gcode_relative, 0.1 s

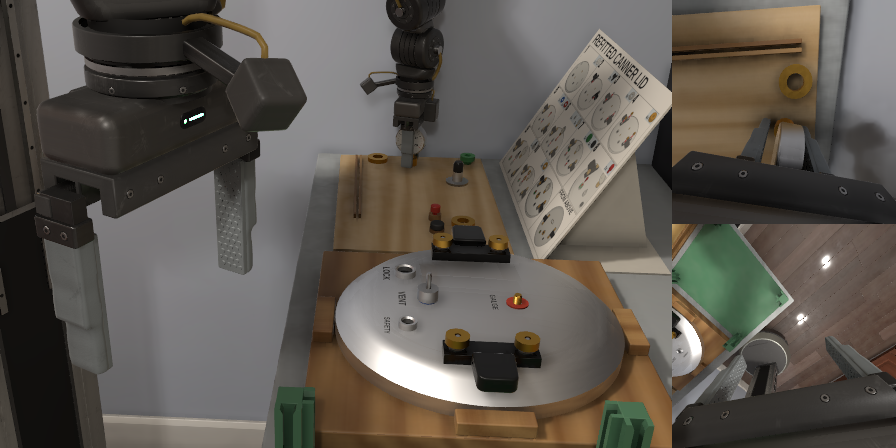R 503 -329 335, 0 0 -100, 0 -100 0, 110. L 183 692 26, 0 0 -100, -21 98 0, 39. Base. Camera 777 -625 567, -45 78 -43, 86 50 2

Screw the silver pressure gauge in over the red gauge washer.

T2 G91 G1 X0.2 Y0.0 Z-0.4 A0.0 B0.0 C0.0 S17.6
